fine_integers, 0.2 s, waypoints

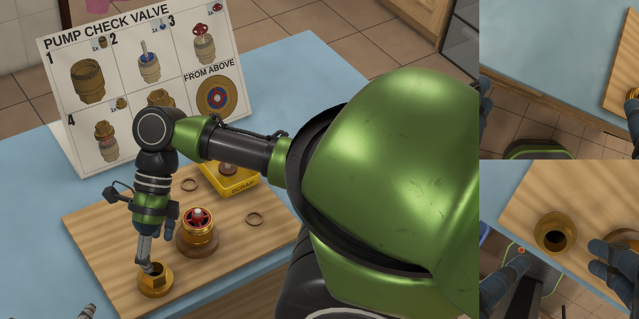R 565 24 110, 0 -1 -100, 49 -87 1, 57, tips 0 -38 146, 12 36 146, -12 36 147. L 534 257 100, 53 -27 -81, 6 -93 35, 126, tips 0 75 145, 12 -74 147, -12 -74 147. Camera -38 517 1128, 46 -53 -71, -73 -68 4
56524,2432,11001,30315,7845,-118,5710,0,-3777,14579,1152,3639,14639,-1151,3647,14671,53368,25661,10022,27015,2214,7526,12610,0,7519,14542,1151,-7410,14652,-1152,-7410,14652

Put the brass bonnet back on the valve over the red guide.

56458,2904,9312,30414,7639,-73,5787,0,-3764,14586,1152,3657,14625,-1151,3661,14657,53373,25624,10028,27018,2207,7542,12610,0,7519,14542,1152,-7410,14652,-1152,-7410,14652
